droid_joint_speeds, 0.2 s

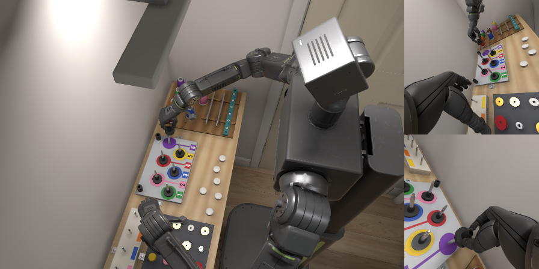R joints 34 48 -53 101 42 -51 22, 525 -198 131, -1 0 -100, 91 41 -1, 5, tips 13 27 104, 13 51 106, 5 37 56, -8 35 50, -18 34 45. L joints 17 47 -26 115 63 -69 -19, 452 188 196, 0 0 -100, -57 82 0, 81, tips 13 10 103, 18 -89 104, 3 -89 105, -11 -90 102, -24 -88 86. Torso joints 819. Base. Camera 236 504 1201, 12 -54 -83, -98 -21 0

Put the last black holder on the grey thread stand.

[0.02, -0.03, 0.00, -0.03, 0.00, -0.01, -0.02, 1.00, 0.001, 0.012, -0.005, 0.000, -0.011, -0.005, 0.000, 0.000, -0.009, 0.000, 0.004, -0.009, -0.003, 0.008, -0.006, 0.00, 0.00, 0.00, 0.00, 0.00, 0.00, 0.00, 0.00, 0.000, 0.000, 0.000, 0.000, 0.000, 0.000, 0.000, 0.000, 0.000, 0.000, 0.000, 0.000, 0.000, 0.000, 0.000, 0.000, 0.000, 0.000, 0.00]
